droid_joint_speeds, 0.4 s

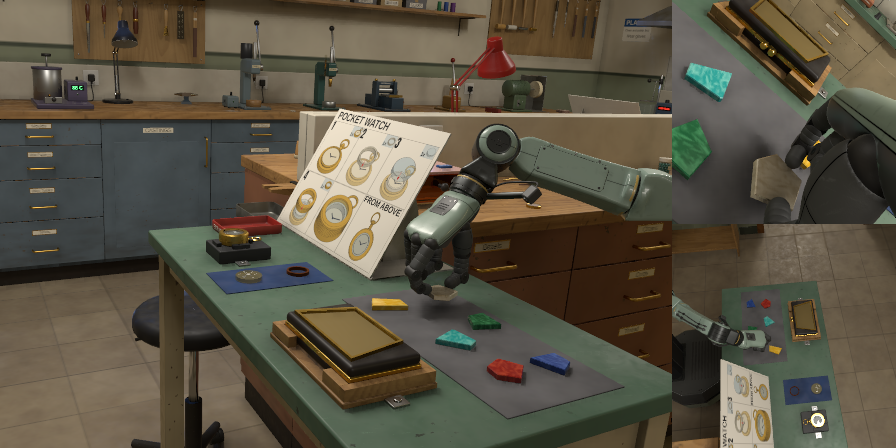R joints 41 4 100 27 -78 -47, 504 -235 23, 0 0 -100, 99 11 0, 20, tips 22 29 129, 23 82 131, 8 54 76, -13 51 68. Torso joints 780. Base. Camera 1174 583 404, -48 -84 -26, -87 49 6

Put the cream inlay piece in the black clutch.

[-0.39, 0.24, 0.03, -0.32, 0.01, 0.70, 0.96, 0.000, 0.000, 0.000, 0.000, 0.000, 0.000, 0.000, 0.000, 0.000, 0.000, 0.000, 0.000, 0.000, 0.000, 0.000, 0.000]
